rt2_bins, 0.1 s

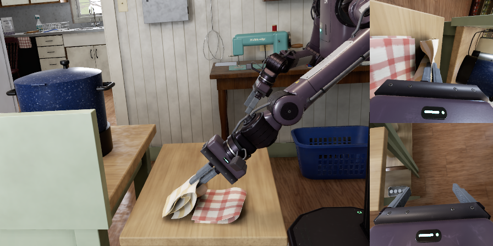R 403 -121 794, 56 0 -83, 0 -100 0, 110. L 557 574 797, 76 -8 -64, 64 -7 77, 3. Camera 449 1464 1224, 13 -95 -29, -99 -11 -8

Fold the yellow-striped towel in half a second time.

0 128 128 128 128 128 128 0 118 129 126 128 128 128 255
